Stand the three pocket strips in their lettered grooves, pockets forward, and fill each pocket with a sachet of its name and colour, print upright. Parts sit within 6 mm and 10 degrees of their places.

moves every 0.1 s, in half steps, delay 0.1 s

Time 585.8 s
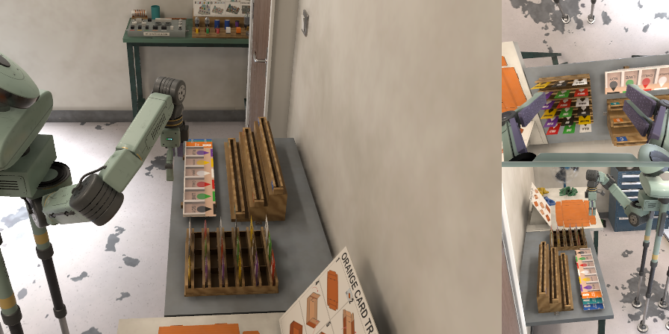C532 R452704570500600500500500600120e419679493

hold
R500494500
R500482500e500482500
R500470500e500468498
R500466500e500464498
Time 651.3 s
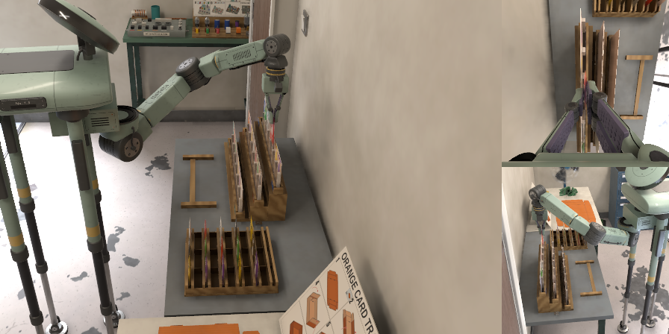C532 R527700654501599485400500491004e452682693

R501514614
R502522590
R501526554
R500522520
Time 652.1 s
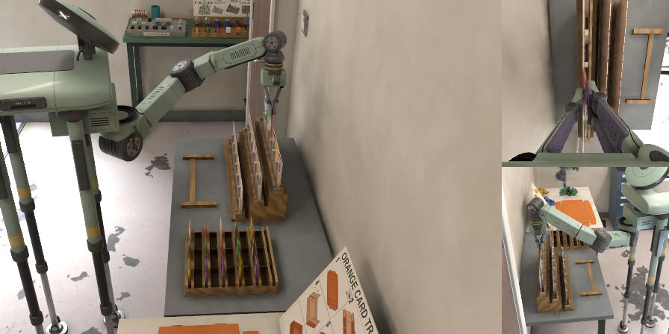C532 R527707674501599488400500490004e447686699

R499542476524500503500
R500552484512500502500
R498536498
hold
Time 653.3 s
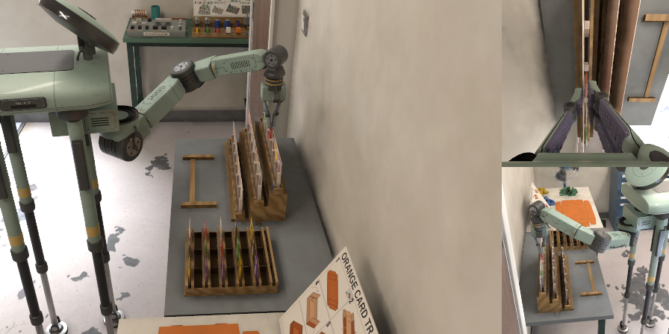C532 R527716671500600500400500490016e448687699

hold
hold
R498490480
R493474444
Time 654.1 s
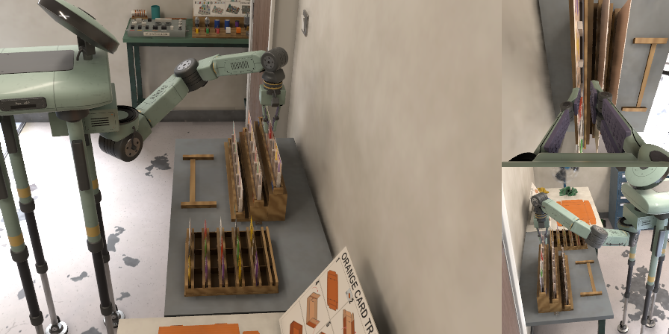C532 R525711643500600500400500490016e454683692

R491502372
R491502370
R491504368
R489502370
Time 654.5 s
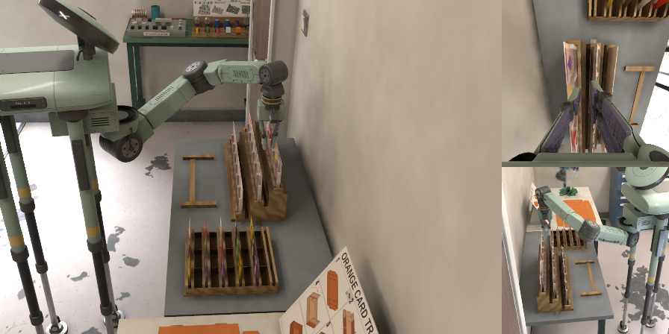C532 R523712619500600500400500490016e463680680

R489508370
R487518372
R485534376
R483546384
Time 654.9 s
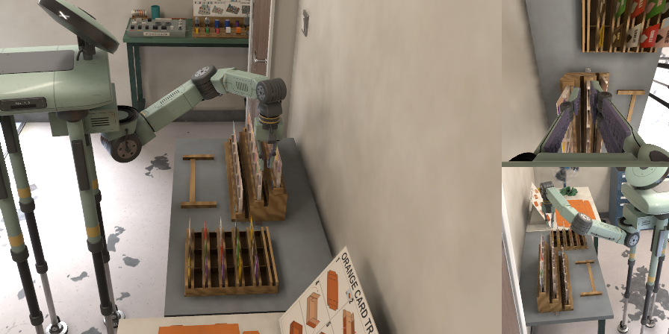C532 R520716591500600500400500490016e473679664

R481556384
R479560386
R479560388
R479562386
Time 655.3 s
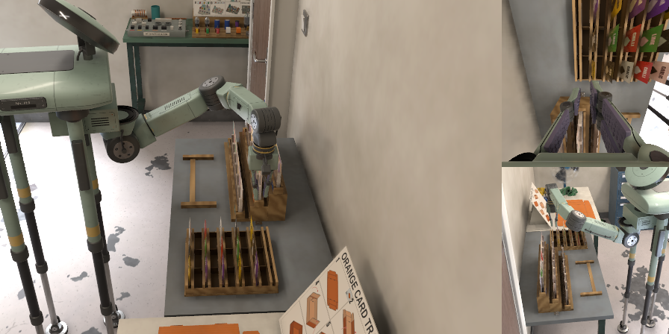C532 R516728567500600500400500490016e480682648

R484562396
R490564418
R497550450
R502526480
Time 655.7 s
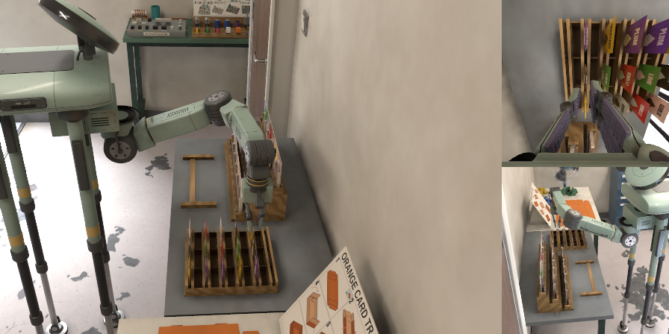C532 R513741549500600501400500490016e484688634

hold
hold
hold
hold
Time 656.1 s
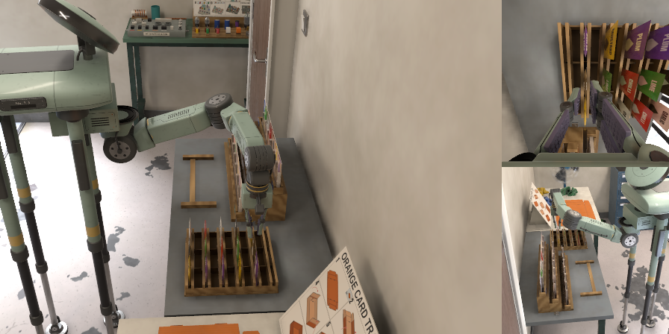C532 R513741549500600500400500490016e484688634

hold
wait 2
R500534500
R500562500500500500484
R502550500
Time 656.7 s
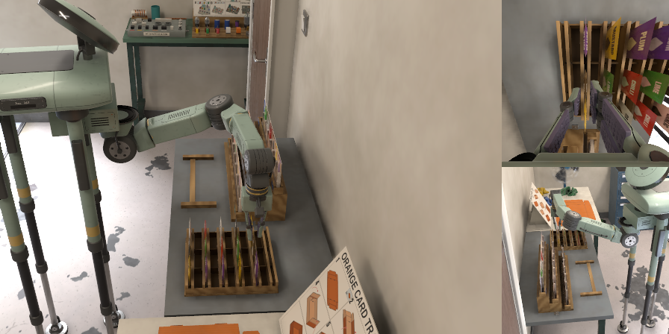C532 R513748549500600500400500490016e485691634

R500518500
hold
hold
hold
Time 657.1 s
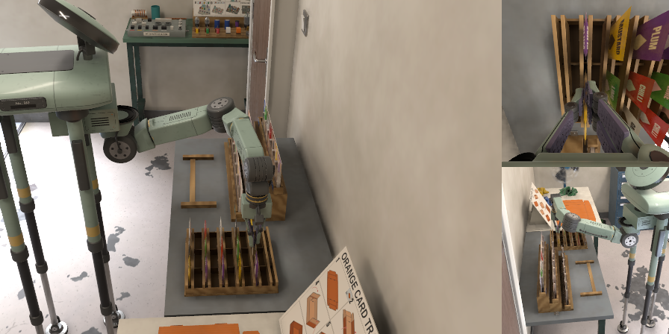C532 R513750549500600500400500490005e485692635

hold
hold
R500492500
R500454500
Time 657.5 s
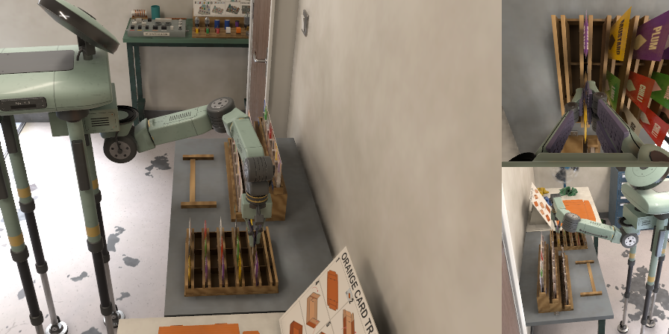C532 R514750549500600500400500490004e485692635

R500410500
R500382502
R502378508
R509390532
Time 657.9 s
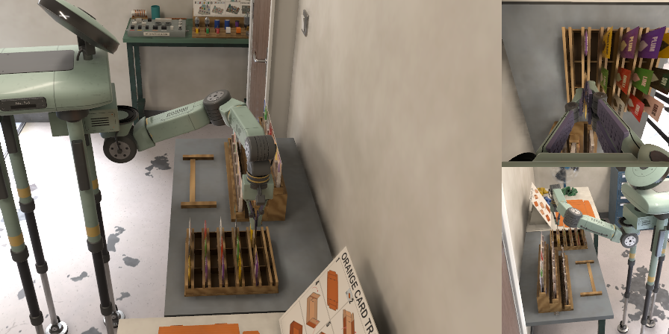C532 R514727549500600499400500490004e482683633

R517404560498500500500
R526428587
R530450605496500500500
R533464613
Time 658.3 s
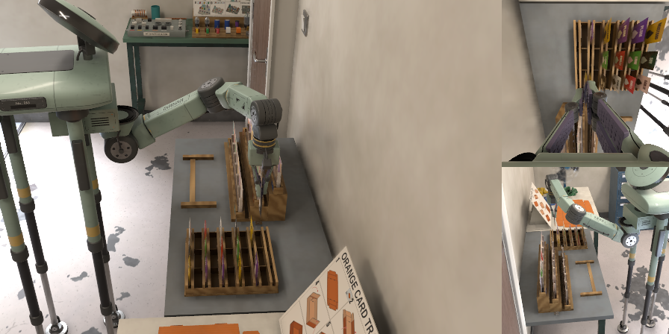C532 R519711566501600497400500491004e478677644

R535464617498500500500
R533464615496500500500
R533464613496500500500
R529470615496500500500
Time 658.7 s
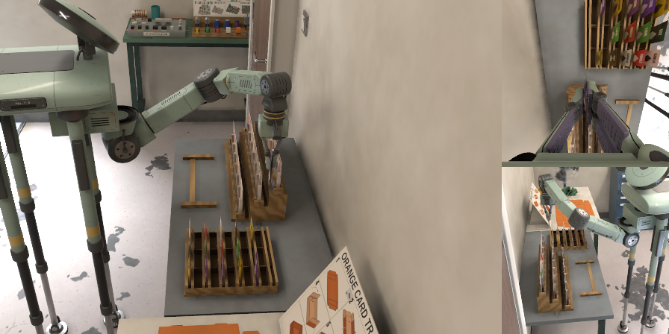C532 R526703591501600494400500491004e473676660

R525474621496500500500
R515484624496500500500
R507494624496500500500
R501500622494500500500
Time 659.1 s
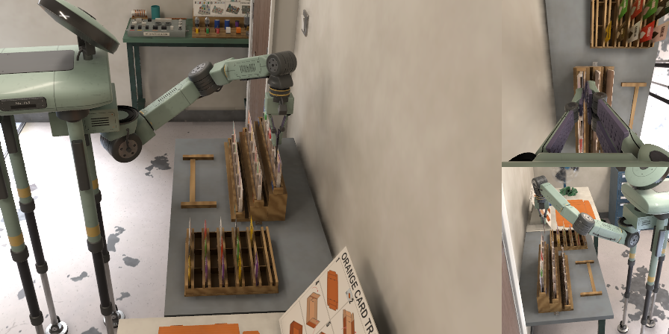C532 R529699617501599490400500491004e466678675

R499502622492500500500
R499504622494500500500
R501508624496500500500
R500514606498500500500
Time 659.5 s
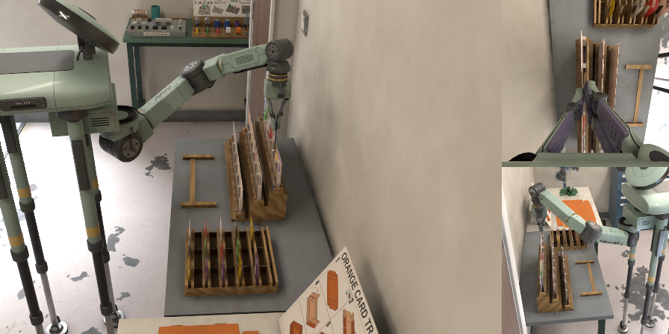C532 R529700644501599485400500491004e457682689

R502520586
R503522548
R500522518
R500516508
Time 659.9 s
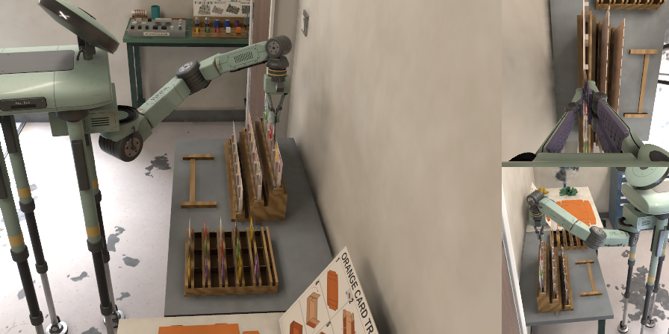C532 R529705656501599484400500491004e454686694

R500510506502500500500
R500514492514500502500
R499524476528500501500
R499542476524500501500
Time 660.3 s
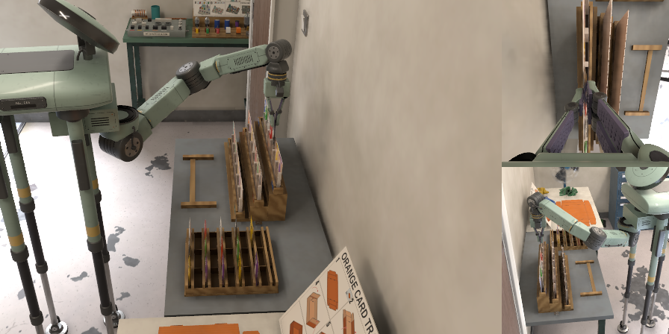C532 R529708654500600495400500491004e455684693

R498552488512500502500
R498538498
R500512498
hold
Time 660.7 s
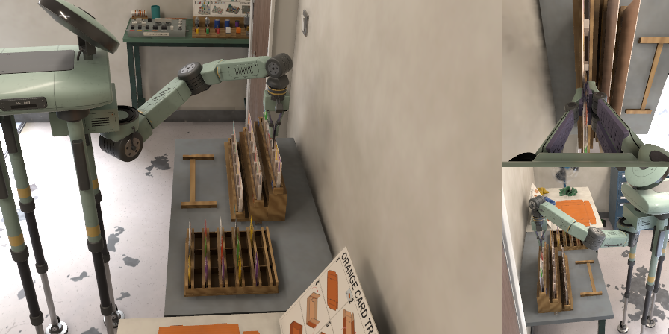C532 R529716653500600500400500491004e455686693

hold
R500500500500500500510
hold
hold
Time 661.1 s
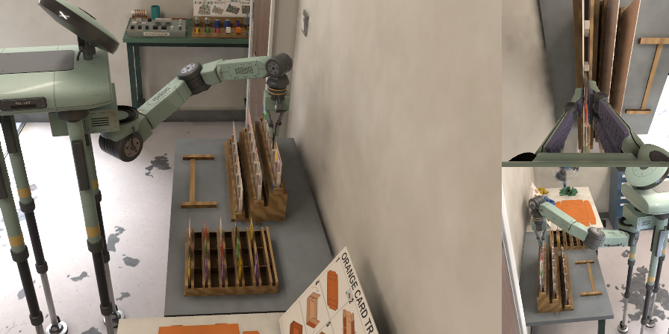C532 R529716652500600500400500491014e455686693

hold
R498498494
R491488464
R484482426
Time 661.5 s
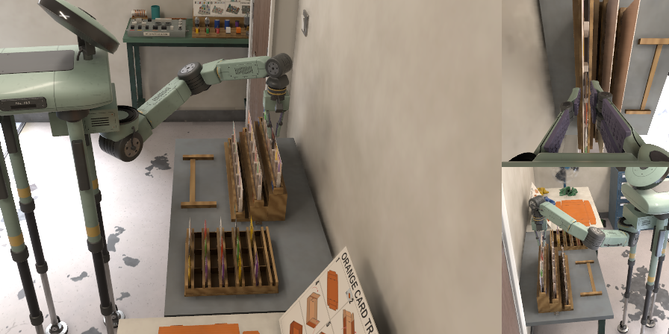C532 R528715650500600500400500491016e456686692

R478498396
R471520383
R471530379
R471532377498500500500
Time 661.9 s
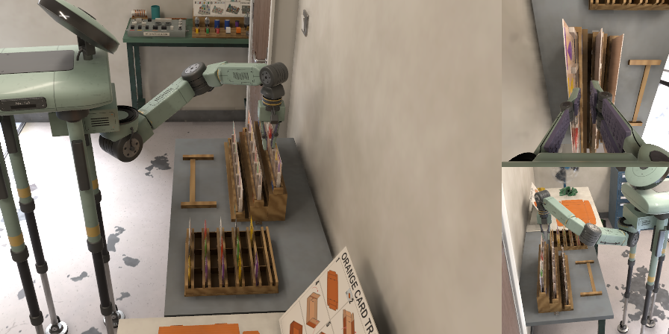C532 R523717626500600501400500491016e461684685

R469532373
R469532375
R473528377
R473528375
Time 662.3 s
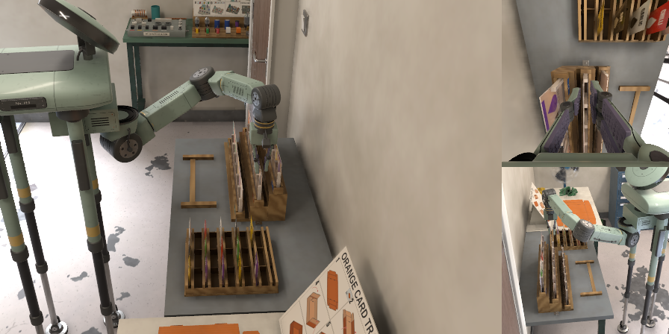C532 R516724599500600501400500491016e470683673

R475524373
R477522375
R477522371
R475522373
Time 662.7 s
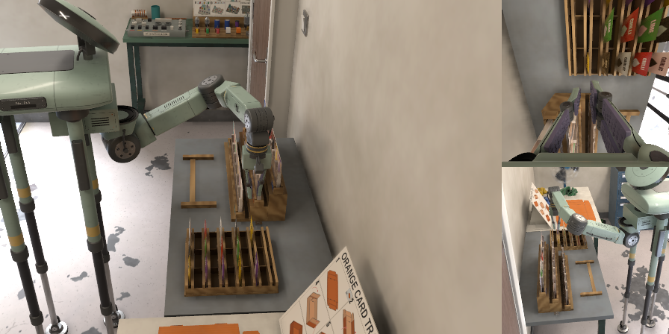C532 R511729571500600501400500491016e479683654

R477522377
R477524371
R479524374
R479524378
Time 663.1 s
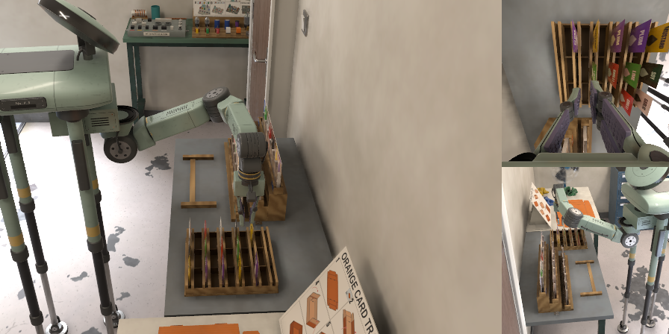C532 R506734544499600501400499491016e483685630

R484536394
R492544422
R497532458
R500512488
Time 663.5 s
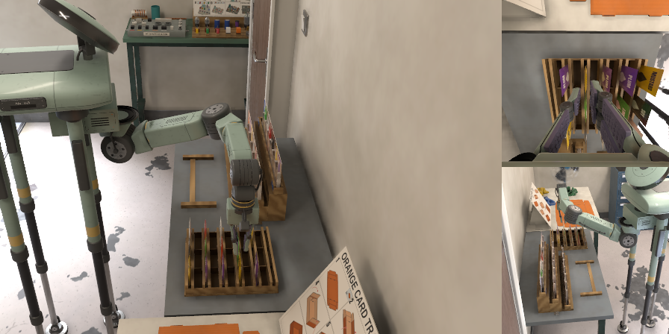C532 R503741527499600501400499491016e483689614

hold
hold
R504534500
R502562500500500500484
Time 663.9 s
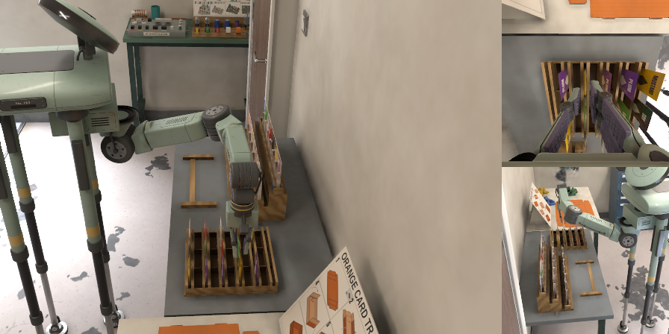C532 R503744527500600500400500491016e483690615

R500550502
hold
R500500502
R500500500
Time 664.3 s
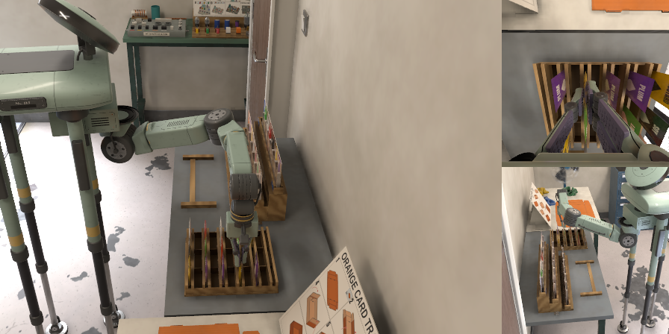C532 R503750527500600500400500491005e484693615

hold
hold
hold
R500492500
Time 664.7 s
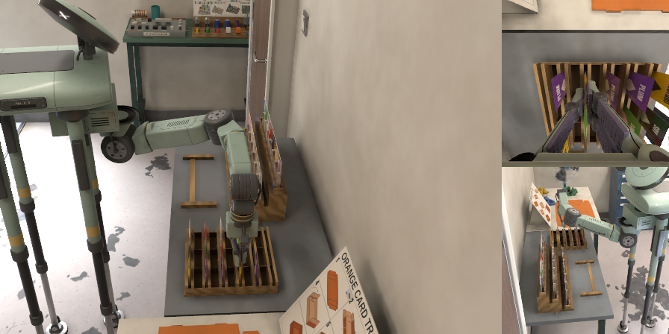C532 R503750527500600500400500491004e485693615

R500452500
R500408500
R500382502
R504378510
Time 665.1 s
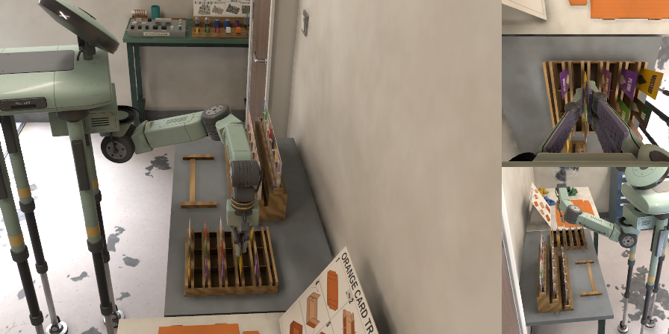C532 R504734527500600500400500491004e482686614

R513388538
R522406568498500500500
R532438595
R539460613498500500500
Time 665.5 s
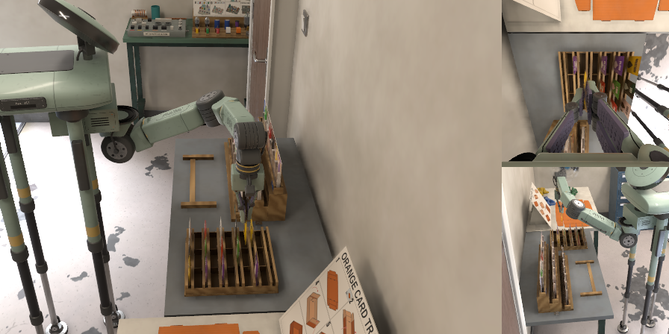C532 R508714540500600498400500491004e479677623

R541474619498500500500
R541474621498500500500
R541474621498500500500
R541474619498500500500
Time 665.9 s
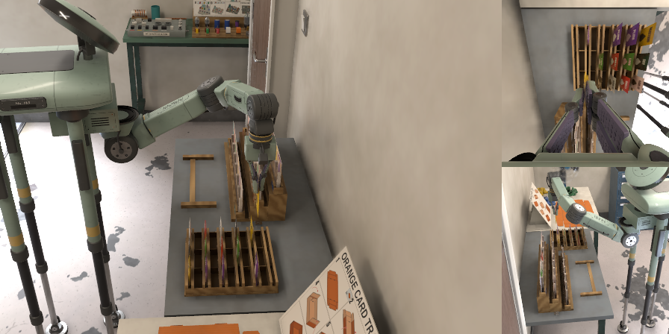C532 R516708566501600496400501491004e477676644

R541474621
R541474619498498500500
R539474619498498500500
R537478621496500500500
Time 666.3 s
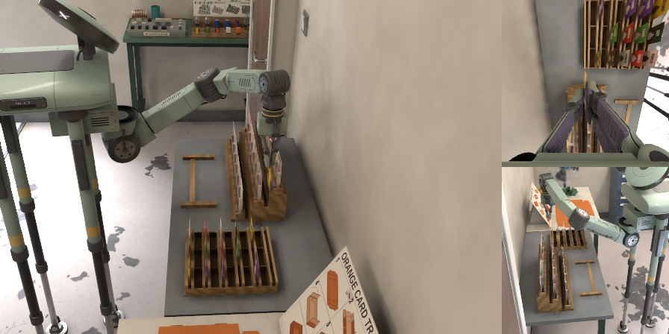C532 R526701595501600493400500490004e473676661

R531484621494500500500
R523492625492500500500
R513498626490500498500
R509504622490500498500
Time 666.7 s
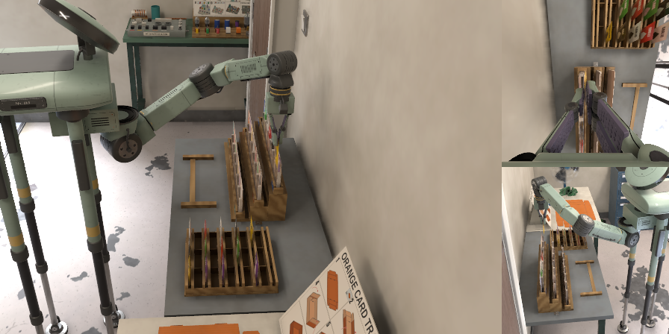C532 R530700618502599487400500490004e466680676

R507514612494500500500
R504522590
R501524550
R501524522
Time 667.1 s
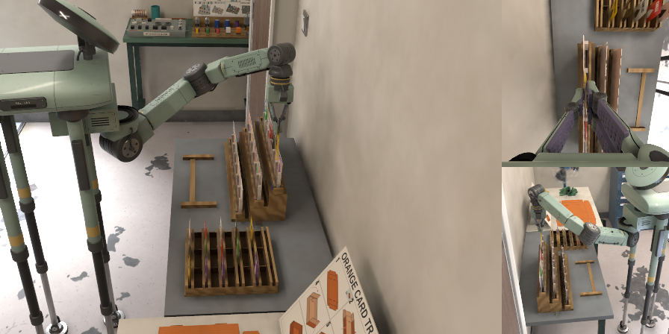C532 R531704637502599484400500490004e460684687

R500516508
R500510506502500500500
R500512490516500502500
R499524476528500503500
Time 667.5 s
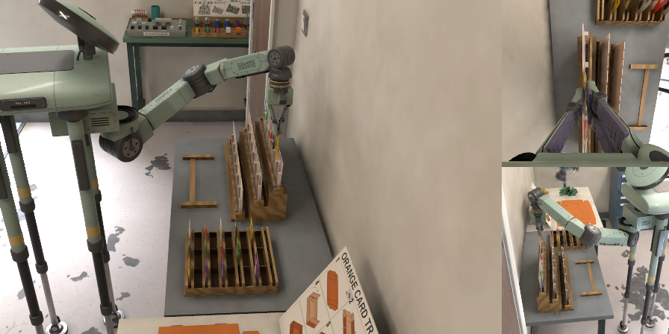C532 R531707638501599489400500490004e461685687

R499542476524500501500
R498552488512500500500
R498536496
hold
